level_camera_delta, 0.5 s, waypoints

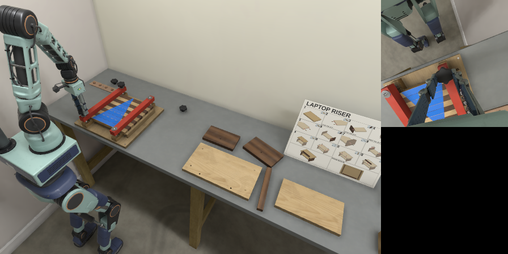R -576 861 1049, 0 100 0, -81 0 58, 43. Base. Camera 991, 1 68 73, 100 -2 0

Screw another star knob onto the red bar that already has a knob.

R500500500500527500490
